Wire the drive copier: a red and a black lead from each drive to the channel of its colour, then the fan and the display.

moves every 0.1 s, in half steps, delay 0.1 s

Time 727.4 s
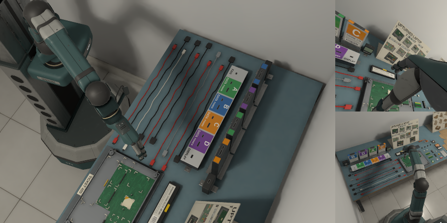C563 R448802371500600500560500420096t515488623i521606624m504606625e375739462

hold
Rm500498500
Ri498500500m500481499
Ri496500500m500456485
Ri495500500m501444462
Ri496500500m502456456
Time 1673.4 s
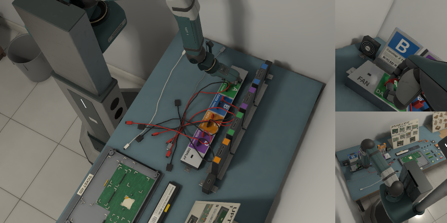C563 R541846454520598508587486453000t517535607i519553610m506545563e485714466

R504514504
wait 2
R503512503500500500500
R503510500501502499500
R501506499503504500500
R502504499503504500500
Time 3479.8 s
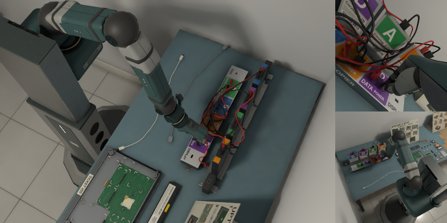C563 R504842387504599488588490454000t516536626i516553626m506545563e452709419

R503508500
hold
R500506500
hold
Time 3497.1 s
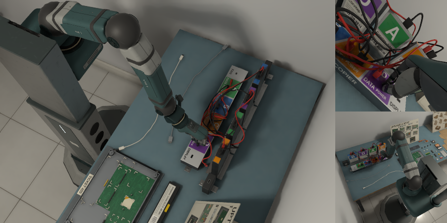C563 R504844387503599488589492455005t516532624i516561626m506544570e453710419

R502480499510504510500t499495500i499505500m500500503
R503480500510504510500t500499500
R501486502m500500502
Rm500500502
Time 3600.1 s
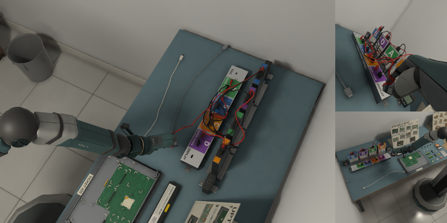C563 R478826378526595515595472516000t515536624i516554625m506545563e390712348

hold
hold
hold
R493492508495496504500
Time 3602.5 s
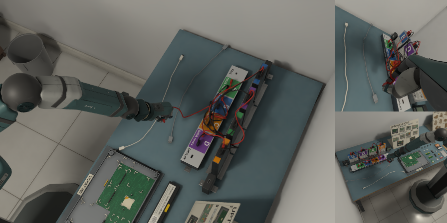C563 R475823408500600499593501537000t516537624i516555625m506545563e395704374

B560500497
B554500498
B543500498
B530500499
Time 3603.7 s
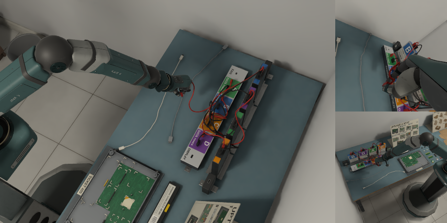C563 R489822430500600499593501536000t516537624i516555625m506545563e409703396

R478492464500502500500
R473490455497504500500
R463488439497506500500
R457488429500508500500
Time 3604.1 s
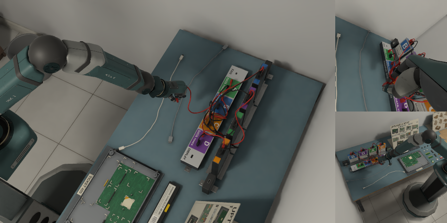C563 R483820420500600498594500533000t516537624i516555625m506545563e406697392

R452492423500512500500
R453498420498512501500
R451506418498512501500
R451512418498514501500
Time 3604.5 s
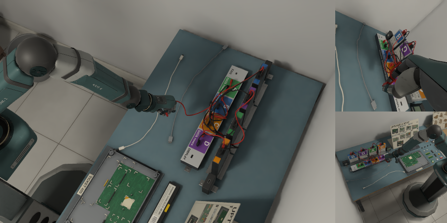C563 R472820404500600498597500525000t516537624i516555625m506545563e403690384

R451516418501516502500
R456516425501518502500
R474510452
R489504480500504500500
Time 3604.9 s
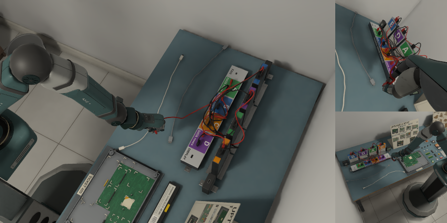C563 R464823390500600499599500514000t516537624i516555625m506545563e402688378

R499502496
hold
hold
hold
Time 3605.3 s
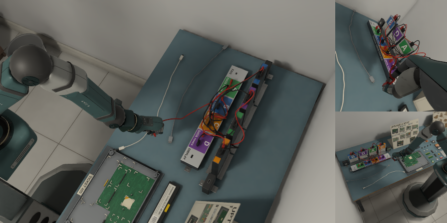C563 R464823389500600499599501514000t516537624i516555625m506545563e403689378

R499500498
hold
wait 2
B503500499
B513500499
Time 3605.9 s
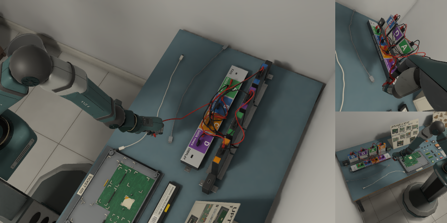C563 R464823389500600499599501514000t516537624i516555625m506545563e403689378

B528500499
R504502505 B542500498
B553500497
B559500497
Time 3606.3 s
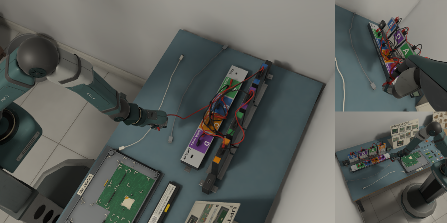C563 R470823400500600499599500514000t516537624i516555625m506545563e411689392

B561500497
B559500497
B553500498
B543500498
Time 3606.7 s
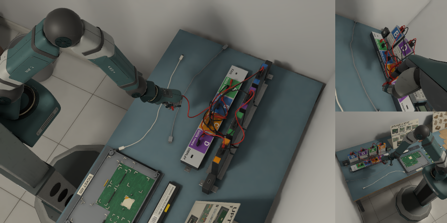C563 R484823421500600498599501513000t516537624i516555625m506545563e424689413

B531500499
B516500499
hold
hold
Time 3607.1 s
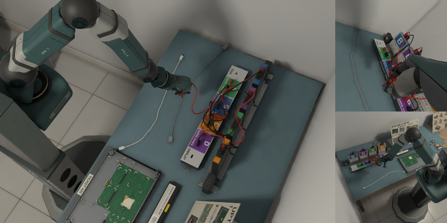C563 R490823430499600498599501512000t516537624i516555625m506545563e428689420

hold
hold
hold
hold
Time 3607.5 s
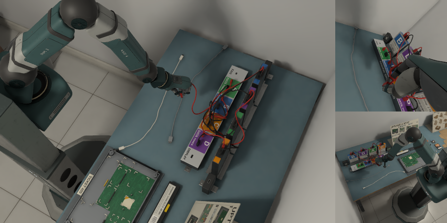C563 R489823430500600498599501512000t516537624i516555625m506545563e428689420

R499496498
R495486494500502503500
R490470488500502506500
R483454480499504508500
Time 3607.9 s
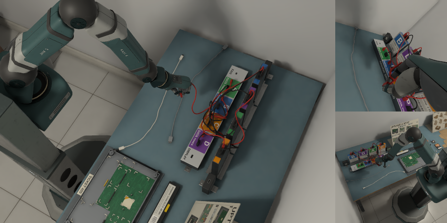C563 R488821429498600498599502512000t516537624i516555625m506545563e426686419

R475442477499504511500
R464430470497506515500
R456422466499506517500
R448420466500508518500
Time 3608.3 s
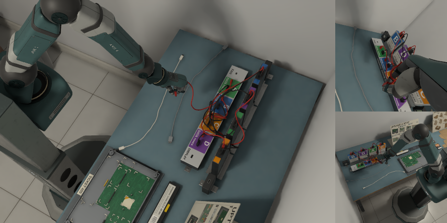C563 R482808424489599498599511508000t516537624i516555625m506545563e413675415

R446424470500508518500
R465452480
R487484490
hold
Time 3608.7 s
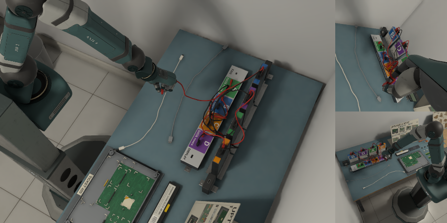C563 R472795419481598498598519504000t516537624i516555625m506545563e401668414

hold
hold
hold
B507500500
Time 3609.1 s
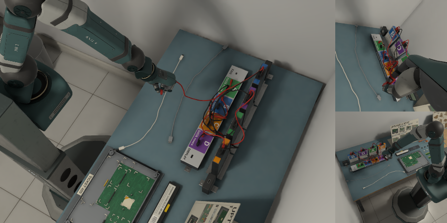C563 R473795418480598498598520504000t516537624i516555625m506545563e401668414

B519500499
B533500499
R504502507498500501500 B545500499
B554500499
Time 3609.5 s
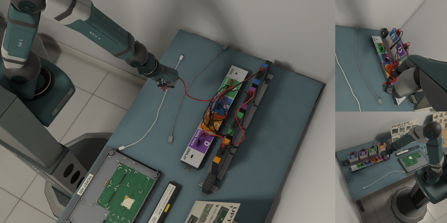C563 R477795426480598498598520504000t516537624i516555625m506545563e408668424

B560500498
B563500498
B563500499
B560500499
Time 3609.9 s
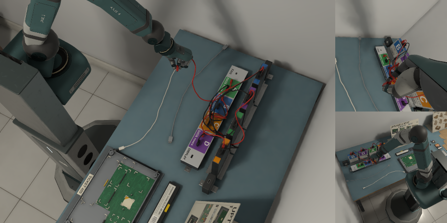C563 R491795448480598498598520504000t516537624i516555625m506545563e421668447

B553500499
B544500499
B532500499
R497498497 B519500499
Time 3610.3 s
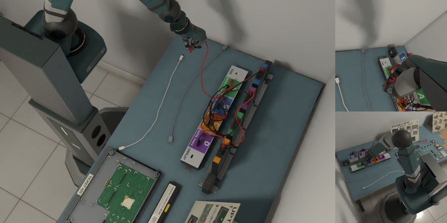C563 R502796467480598498598521503000t516537624i516555625m506545563e431668463

hold
hold
hold
R501500502500500500500
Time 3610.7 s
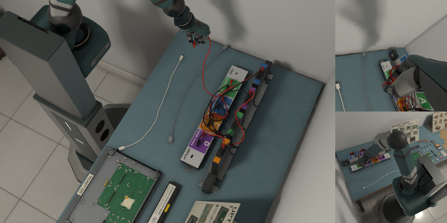C563 R503795468480598498598520503000t516537624i516555625m506545563e432668464

hold
hold
hold
R515494469502512493500
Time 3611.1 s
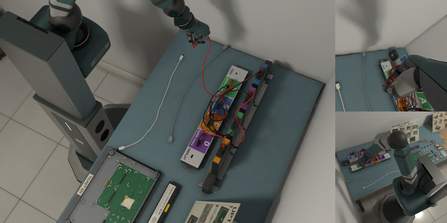C563 R503795469480598498598520503000t516537624i516555625m506545563e432668464

R532490439505526488500
R536488422505532485500
R533488419505532485500
R526486417504530483500
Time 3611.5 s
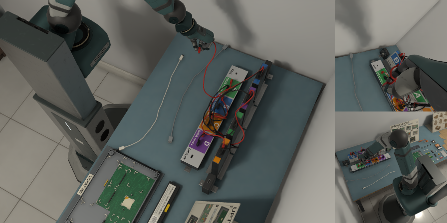C563 R510793457488599504598512486000t516537624i516555625m506545563e433669460

R525484413504530483500
R523484407504530483500
R525486403504530483500
R525490400503528485500
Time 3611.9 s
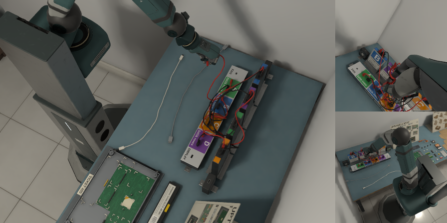C563 R516790439502600509593502464000t516537624i516555625m506545563e433669454

R528494400500524487500
R536504403498518491500
R543514408495512494500
R549526416493506498500
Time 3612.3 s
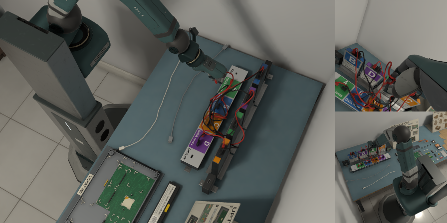C563 R524790419511599508586494449000t516537624i516555625m506545563e439674446

R551536425494502502500
R546544440
R536546456496500501500
R525542474
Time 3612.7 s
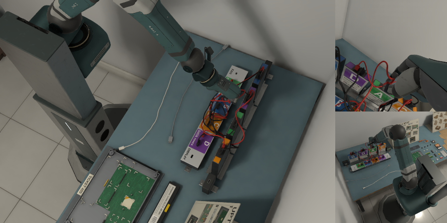C563 R534798404510599505585494448000t516537624i516555625m506545563e449684439

R517534486
R508520493
hold
hold
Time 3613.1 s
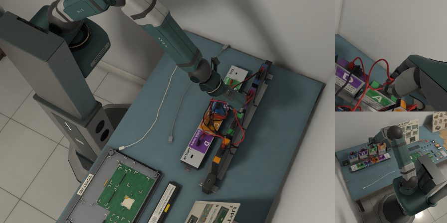C563 R537804401510599504585493448000t516537624i516555625m506545563e452688437

hold
hold
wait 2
R500500503
hold
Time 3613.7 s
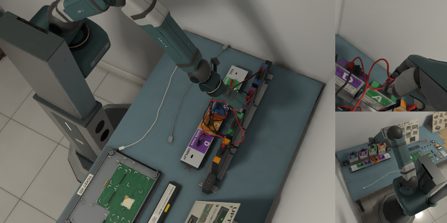C563 R537804402510599504585493448000t516537624i516555625m506545563e452688437

hold
hold
R492506509500498500500t501512496i502487495
R483516517
R483534514
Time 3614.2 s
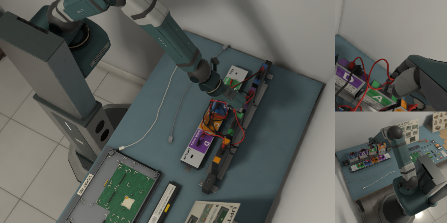C563 R536805403510599504586493449000t516537624i516555625m506545563e452688437

R491544505
R503534495
R515512487
R530502482498498501500
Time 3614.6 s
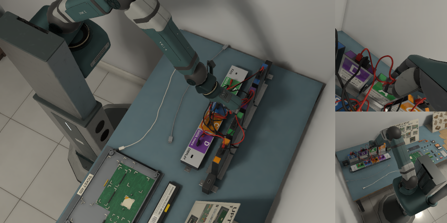C563 R535812403510599504586493449000t515537624i516555625m506545563e455692436

R543498476
R546500474499500498500
R544500475
R537500479
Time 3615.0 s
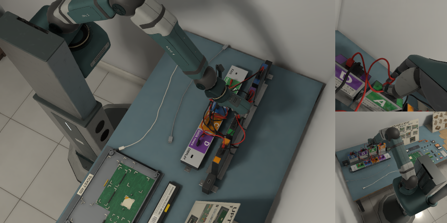C563 R544812398510599503586493449000t515537624i516555625m506545563e459697434

R528502481500500500500
R514500485
R502500493
R486498502
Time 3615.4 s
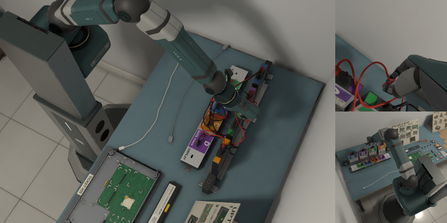C563 R549812395509600503586493449000t515537624i516555625m506545563e460700432

R472496508
R465496509498500501500
R462498508
R471498506
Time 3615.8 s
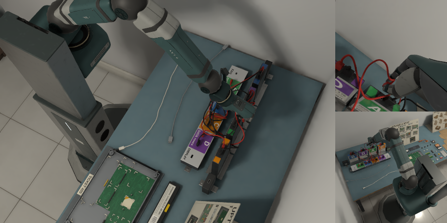C563 R543812396509600502586493449000t515537624i516555625m506545563e458696433

R483500504
R493500504
hold
hold
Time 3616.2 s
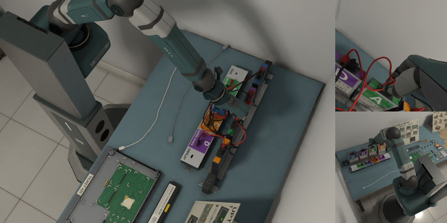C563 R539812397509600502586493449000t515537624i516555625m506545563e457695433

hold
R480484525
R462474545502498499500
R467490536
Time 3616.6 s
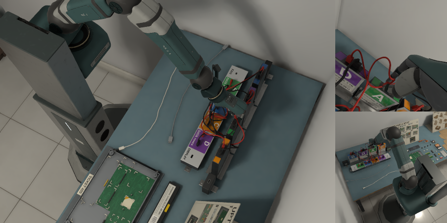C563 R536809402510600502586493450000t515537624i516555625m506545563e454690436

R485520513
R505526496
R516512489
R527502482
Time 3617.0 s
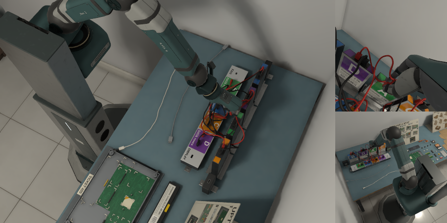C563 R535812403509600503586493450000t515537624i516555625m506545563e455692435

R542498475
R556500470
R562500468
R553500470
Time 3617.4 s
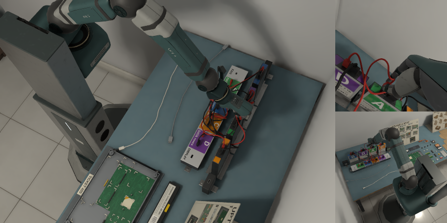C563 R546812397509600502586493450000t515537624i516555625m506545563e459698433

R540500473499500498500
R523500480
R503502492
R481498506
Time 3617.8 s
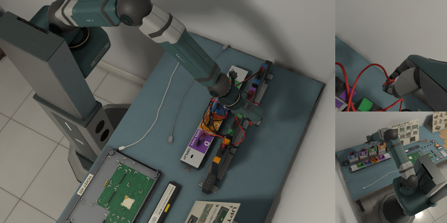C563 R551812393509600502586493450000t515537624i516555625m506545563e461703432

R463496516500500500500
R450496519
R448498519498500501500
R461500513
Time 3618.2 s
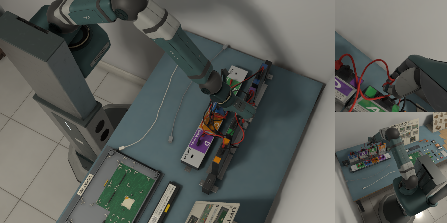C563 R542812396509600501586493450000t515537624i516555625m506545563e458696433

R478500508
hold
R496500501
hold
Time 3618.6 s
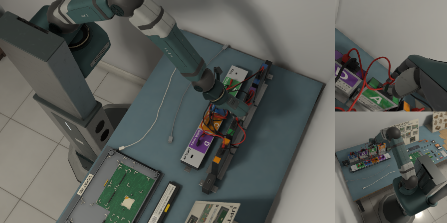C563 R539812397509600501586493450000t515537624i516555625m506545563e457695433

R500500500
hold
R503500500501500502500
R503500500501500504500
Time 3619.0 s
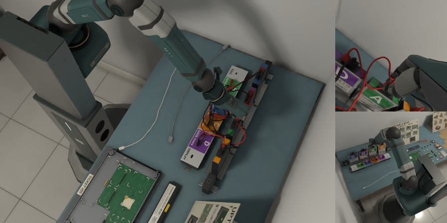C563 R539812397508600501586493450000t515537624i516555625m506545563e457695433

R501502502501498504500
R500502500501498504500
hold
hold
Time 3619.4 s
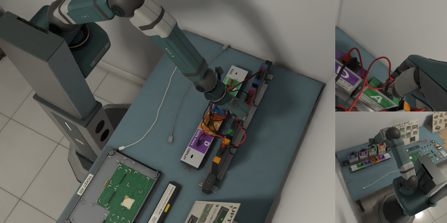C563 R540812397506600502587496450000t515537624i516555625m506545563e457695433

hold
R503502500
R506504500
hold
R500504500
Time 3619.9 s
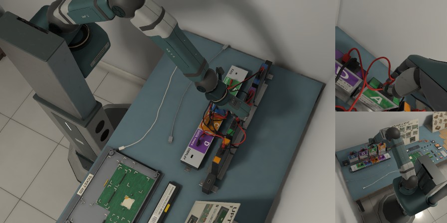C563 R540812397506600502587496450000t515537624i516555625m506545563e457696433

hold
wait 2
R498502501
hold
R498504501
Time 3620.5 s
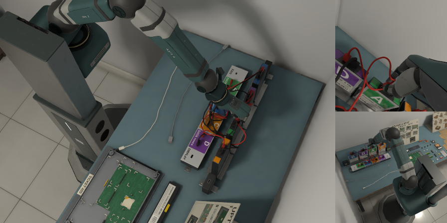C563 R540813397506600502587496450000t515537624i516555625m506545563e458696433

R500504500
R499504498
hold
hold
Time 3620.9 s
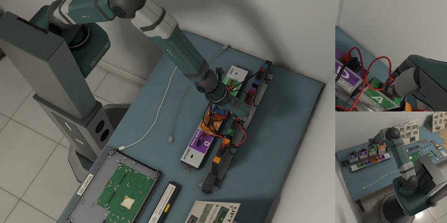C563 R540813397506600502587496450000t515537624i516555625m506545563e458696433

hold
R500506500
hold
hold
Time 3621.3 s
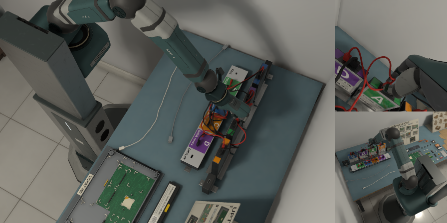C563 R540813397506600502587496450000t515537624i516555625m506545563e458696433

R500502500
R500498500
R496498501
R491498502
R491500502
